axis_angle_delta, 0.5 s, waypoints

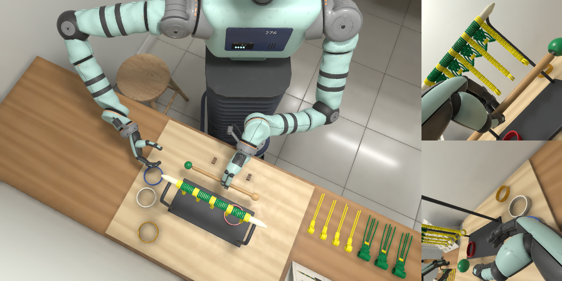R 410 -311 934, 29 95 10, 80 -18 -57, 40, tips 13 13 105, 18 66 105, 4 66 105. L 494 -85 933, 50 -24 -83, -74 38 -56, 7, tips 14 -30 104, 17 -49 105, 4 -49 105. Base. Camera 659 -131 1895, -30 -1 -95, -1 100 0

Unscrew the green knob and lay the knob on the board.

right position: 0.0 0.0 0.0; rotation: -0.95 -0.20 0.22 0.1; gripper: 4.1; thumb: 0.0 -0.1 0.0; index: 0.0 0.0 0.0; middle: 0.0 0.0 0.0
left position: 0.5 -0.3 0.5; rotation: -0.82 -0.56 -0.11 0.1; gripper: 0.0; thumb: 0.1 -1.2 -0.4; index: 0.0 0.9 -0.3; middle: 0.0 0.5 -0.3
base: 0.0 0.0 0.0
